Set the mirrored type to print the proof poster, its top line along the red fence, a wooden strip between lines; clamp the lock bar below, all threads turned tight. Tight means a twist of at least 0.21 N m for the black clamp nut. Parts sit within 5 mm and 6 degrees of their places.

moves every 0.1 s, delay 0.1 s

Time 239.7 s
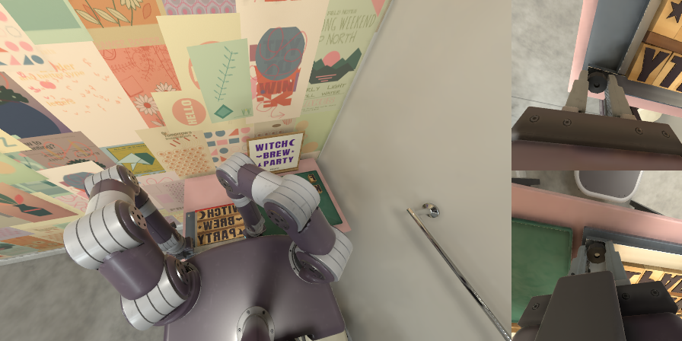C555 R501714302500600500417500445027e490589311 L424714286500600499595500530027e413589301 E488554

R502499500500524500492 L501499500500524500492
R502499500500545500500 L501499500501545500500
R502499500501556500500 L501499500501556500500
R502499500501559500500 L501499500501558500500
R502499500500559500500 L501499500500557500500
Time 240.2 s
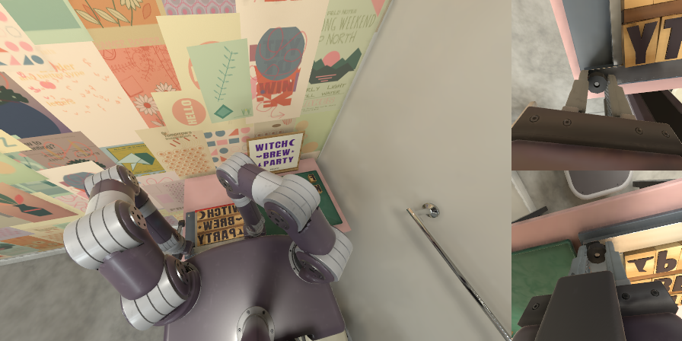C555 R501714302500600500400500506027e490589311 L424714286500600500594500466027e413590301 E488554

R502499500500559500500 L501499500500557500500
R502499500500559500500 L502499500500558500500
R502499500500559500500 L502499500500558500500
R501499500500559500500 L502499500500558500500
R501499500500559500500 L502499500500558500500
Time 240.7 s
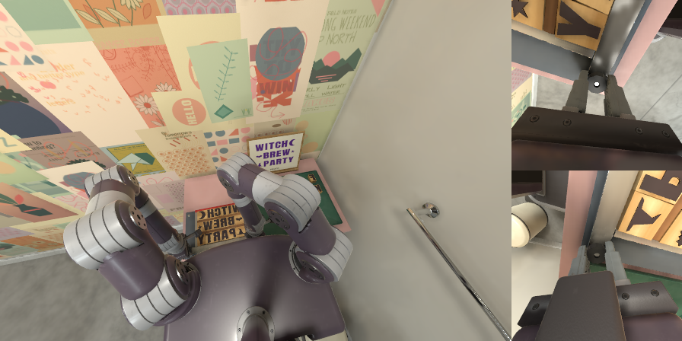C555 R501714302500600500456500590027e491589311 L424715286500600500517500401027e413590301 E488554

R501499500500558500500 L502499499500558500500
R501499500500558500500 L502499499500557500500
R501499501500559500500 L502499499500557500500
R501499501500559500500 L502499499500558500500
R501499501500558500500 L502499499500558500500
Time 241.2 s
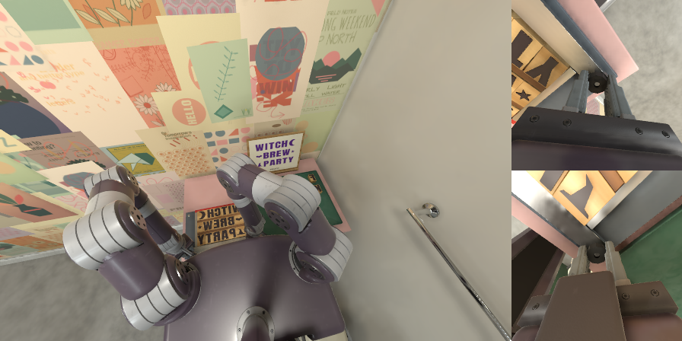C555 R501714302500600500548500588027e490589311 L424715286500600500430500429027e413590301 E488554

R501499501500558500500 L502499499500557500500
R502499501500559500500 L502499499500557500500
R502499501500559500500 L502499499500558500500
R502499501500559500500 L501499499500558500500
R502499502500559500500 L501499499500558500500
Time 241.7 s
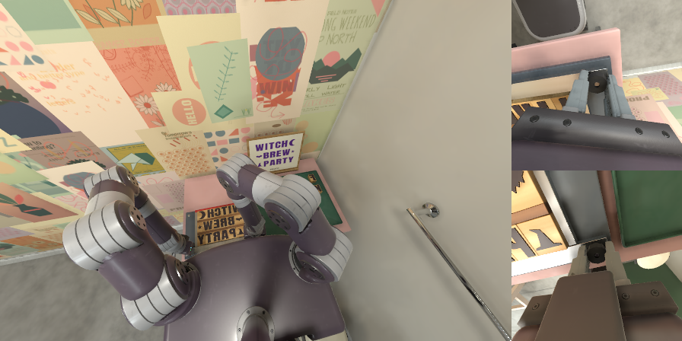C555 R501714302500600500600500491027e491589311 L424715286500600500407500536027e413590301 E488554

R502499502500559500500 L501499499500558500500
R502499501501558500500 L501499499500558500500
R503499501501558499500 L501499499500557500500
R503499501501559499500 L501499499500557500500
R503499501500559499500 L501499499500558500500
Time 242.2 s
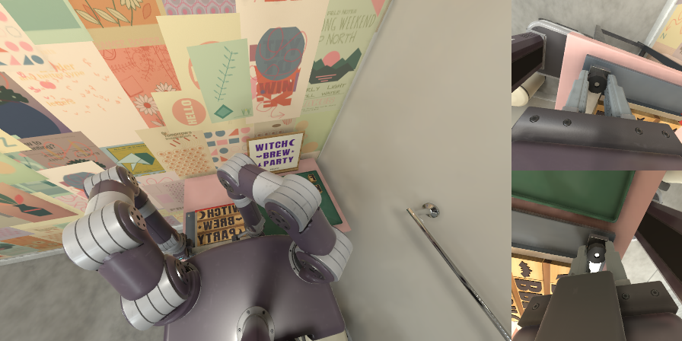C555 R501714302499600499542500409027e491589311 L424715286501600500486500599027e413590301 E488554

R503499501500555499500 L501499499500554501500
R503499501500535499500 L501499499500534501500
R503499500501514499500 L501499499500513500500
Re488503509
hold
